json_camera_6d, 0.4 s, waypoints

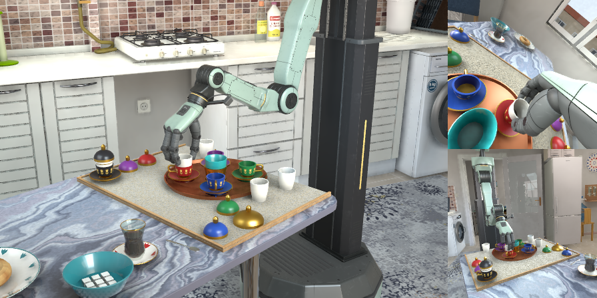R -123 24 1702, 0 95 32, -75 21 -63, 45, tips 19 24 149, 31 88 150, 8 89 150, -13 52 68. Base. Camera 671, 0 -94 -33
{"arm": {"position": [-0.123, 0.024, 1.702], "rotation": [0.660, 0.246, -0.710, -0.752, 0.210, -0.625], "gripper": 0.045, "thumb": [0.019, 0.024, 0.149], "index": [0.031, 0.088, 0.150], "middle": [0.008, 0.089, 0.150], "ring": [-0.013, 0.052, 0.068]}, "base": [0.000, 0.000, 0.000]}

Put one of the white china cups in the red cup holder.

{"arm": {"position": [-0.123, 0.024, 1.703], "rotation": [0.659, 0.245, -0.711, -0.752, 0.207, -0.625], "gripper": 0.057, "thumb": [0.019, 0.018, 0.149], "index": [0.031, 0.094, 0.150], "middle": [0.008, 0.095, 0.150], "ring": [-0.013, 0.050, 0.072]}, "base": [0.000, 0.000, 0.000]}
